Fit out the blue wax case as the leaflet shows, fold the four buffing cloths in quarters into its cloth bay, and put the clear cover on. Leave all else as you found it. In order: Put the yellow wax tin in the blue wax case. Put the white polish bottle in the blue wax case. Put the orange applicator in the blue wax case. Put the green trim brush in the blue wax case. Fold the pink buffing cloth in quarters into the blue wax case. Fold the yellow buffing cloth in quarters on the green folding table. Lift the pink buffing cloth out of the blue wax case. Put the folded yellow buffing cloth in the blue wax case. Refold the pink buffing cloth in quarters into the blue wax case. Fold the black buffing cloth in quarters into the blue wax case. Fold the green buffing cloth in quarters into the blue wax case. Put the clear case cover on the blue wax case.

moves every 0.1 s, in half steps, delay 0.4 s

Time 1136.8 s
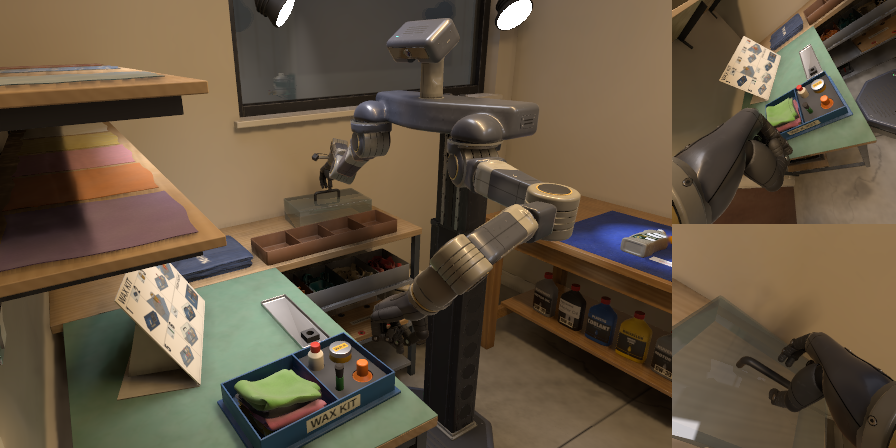C521 R482655779500600500457500590043t515518624i524575626m506576625r490540566l479539560e503608680 L527627427500600500574500433000t521456580i518453624m506456575r490460566l478461559e599575459

Rt500501500i500501500m500500499
R502500500m500501500
Ri500501500m500501500
hold
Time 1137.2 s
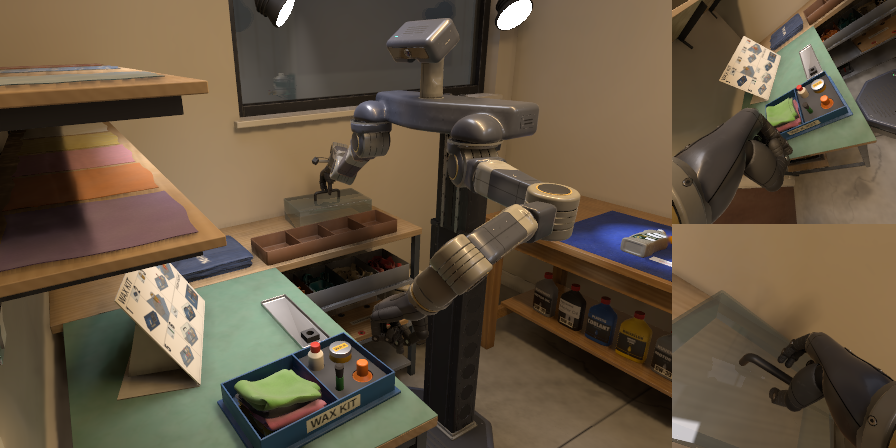C521 R482658779500600500457500590039t515520624i524574626m506574625r490540566l479539560e503609680 L527627427500600500574500433000t521456580i518453624m506456575r490460566l478461559e599575459

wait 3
R502500500
R502500498
hold
R502500500
hold
Rt500502500i500498500m500499500
Rt500505500i500494500m500495500
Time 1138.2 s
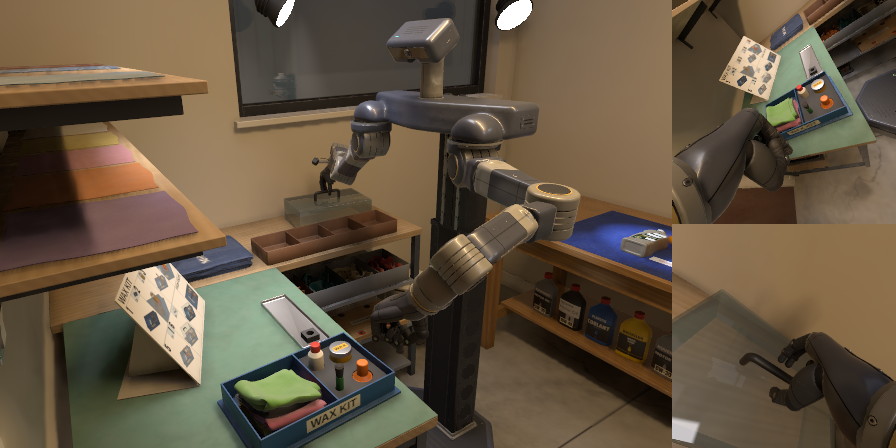C521 R482658779500600500457500590040t515520624i524575626m506575625r490540566l479539560e503609680 L527627427500600500574500433000t521456580i518453624m506456575r490460566l478461559e599575459

hold
Rt500505500i500494500m500495500
Rt500504500i500494500m500495500
Rt500504500i500494500m500495500
Rt500504500i500494500m500495500
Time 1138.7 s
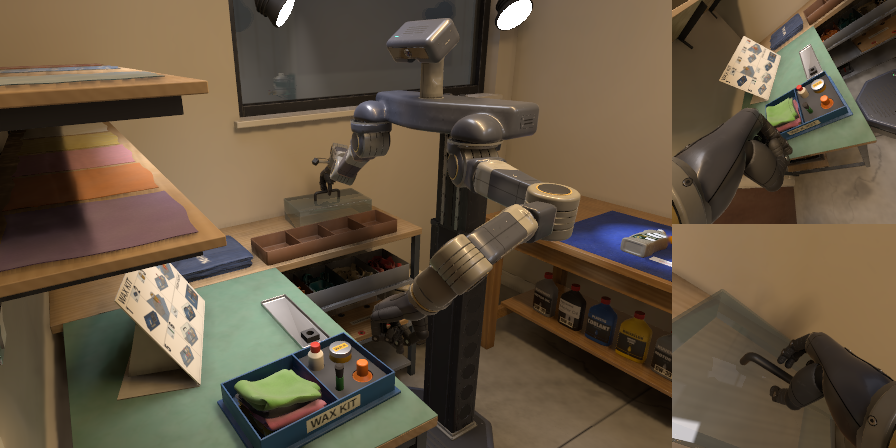C521 R482658779500600500457500590032t515523624i524570626m506571625r490540566l479539560e503609680 L527627427500600500574500433000t521456580i518453624m506456575r490460566l478461559e599575459

Rt500504500i500494500m500495500
Rt500504500i500494500m500495500
Rt500504500i500494500m500495500
Rt500505500i500498499m500495500
